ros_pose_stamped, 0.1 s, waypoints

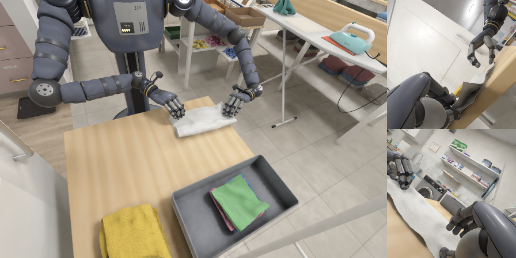R 453 74 829, 56 33 -76, 66 39 64, 30, tips 15 24 124, 21 70 125, 4 70 125, -13 70 122, -28 72 109. L 508 293 815, 39 -73 -56, 2 62 -79, 0, tips 15 -39 126, 21 -53 126, 5 -50 127, -12 -47 122, -28 -49 109. Base. Camera 927 -160 1389, -52 36 -77, 44 89 12
right_pose: {position: {x: 0.4525, y: 0.0736, z: 0.8289}, orientation: {x: 0.467, y: 0.815, z: 0.298, w: 0.170}}
right_gripper: {position: 0.0303}
right_thumb: {thumb_x: 0.0150, thumb_y: 0.0244, thumb_z: 0.1243}
right_index: {index_x: 0.0207, index_y: 0.0696, index_z: 0.1251}
right_middle: {middle_x: 0.0043, middle_y: 0.0698, middle_z: 0.1252}
right_ring: {ring_x: -0.0125, ring_y: 0.0696, ring_z: 0.1218}
right_little: {little_x: -0.0278, little_y: 0.0719, little_z: 0.1093}
left_pose: {position: {x: 0.5082, y: 0.2933, z: 0.8149}, orientation: {x: -0.079, y: 0.880, z: -0.430, w: 0.183}}
left_gripper: {position: 0.0000}
left_thumb: {thumb_x: 0.0149, thumb_y: -0.0391, thumb_z: 0.1256}
left_index: {index_x: 0.0207, index_y: -0.0534, index_z: 0.1263}
left_middle: {middle_x: 0.0049, middle_y: -0.0503, middle_z: 0.1267}
left_ring: {ring_x: -0.0125, ring_y: -0.0468, ring_z: 0.1219}
left_little: {little_x: -0.0279, little_y: -0.0486, little_z: 0.1091}
base: {forward: 0.0000, left: 0.0000, turn_left: 0.000}

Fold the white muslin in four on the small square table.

right_pose: {position: {x: 0.4527, y: 0.0735, z: 0.8296}, orientation: {x: 0.474, y: 0.813, z: 0.294, w: 0.168}}
right_gripper: {position: 0.0321}
right_thumb: {thumb_x: 0.0150, thumb_y: 0.0226, thumb_z: 0.1245}
right_index: {index_x: 0.0207, index_y: 0.0694, index_z: 0.1251}
right_middle: {middle_x: 0.0042, middle_y: 0.0702, middle_z: 0.1251}
right_ring: {ring_x: -0.0125, ring_y: 0.0697, ring_z: 0.1218}
right_little: {little_x: -0.0276, little_y: 0.0714, little_z: 0.1093}
left_pose: {position: {x: 0.5073, y: 0.2810, z: 0.8446}, orientation: {x: -0.052, y: 0.919, z: -0.344, w: 0.186}}
left_thumb: {thumb_x: 0.0211, thumb_y: -0.0843, thumb_z: 0.0992}
left_index: {index_x: 0.0189, index_y: -0.0279, index_z: 0.1134}
left_middle: {middle_x: 0.0050, middle_y: -0.0353, middle_z: 0.1179}
left_ring: {ring_x: -0.0125, ring_y: -0.0467, ring_z: 0.1219}
left_little: {little_x: -0.0278, little_y: -0.0486, little_z: 0.1091}
base: {forward: 0.0006, left: 0.0000, turn_left: 0.000}
